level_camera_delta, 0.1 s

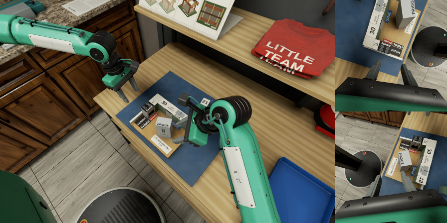R 10 495 224, -56 82 14, 23 -1 97, 52. L -173 508 401, 20 97 -13, -54 0 -84, 53. Base. Camera 691, -4 85 53, 100 5 0

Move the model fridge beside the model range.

R534497465500500500500 L533498467494487489504 B500500500
